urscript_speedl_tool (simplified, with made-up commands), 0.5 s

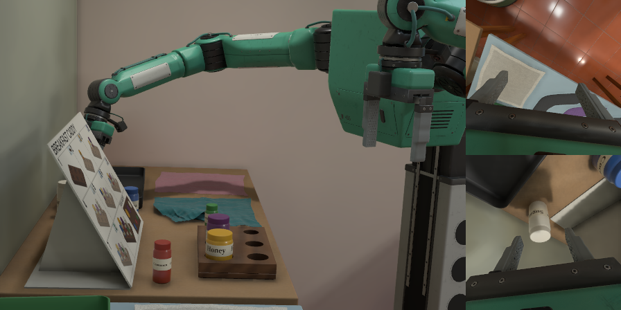R -382 414 1888, -22 90 -37, 85 -1 -53, 68. L 253 190 1103, 0 100 0, 42 0 -91, 110. Base. Camera 547, 1 19 98, 100 -4 0

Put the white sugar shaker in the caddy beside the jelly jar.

right: speedl(in_tool([-0.004, -0.017, 0.007, 0.00, 0.01, -0.02]), a=5)
right: rq_move(98)
left: speedl(in_tool([0.001, 0.000, 0.000, 0.00, 0.00, 0.00]), a=5)
left: rq_move(0)
set_base([0.000, 0.000, 0.000])
